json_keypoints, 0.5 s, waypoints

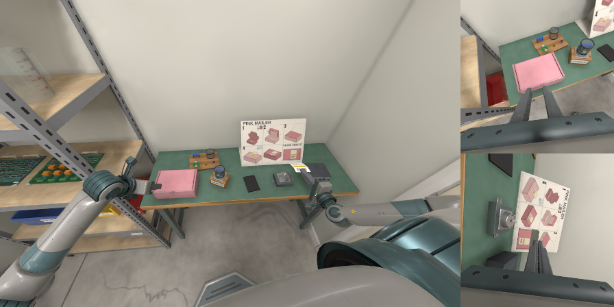R 475 -536 993, 96 -17 -21, 21 -3 98, 0. L 585 180 1043, 48 -23 -85, -43 -90 0, 29. Base. Head -18 46. Camera 130 -26 1636, 66 -21 -72, -31 -95 0
{"right": {"points": [359.0, -515.9, 1018.3, 472.4, -535.7, 983.0, 476.7, -536.4, 1002.7]}, "left": {"points": [527.2, 207.0, 1144.7, 574.2, 157.4, 1043.0, 595.4, 202.0, 1043.0]}, "base": [0.0, 0.0, 0.000], "head": [-0.313, 0.804]}

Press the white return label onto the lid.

{"right": {"points": [391.5, -380.4, 1033.3, 506.5, -399.5, 1002.9, 509.9, -400.1, 1022.8]}, "left": {"points": [562.4, 204.5, 1154.3, 611.2, 155.8, 1053.0, 631.2, 201.0, 1053.0]}, "base": [0.1, -0.4, 0.000]}
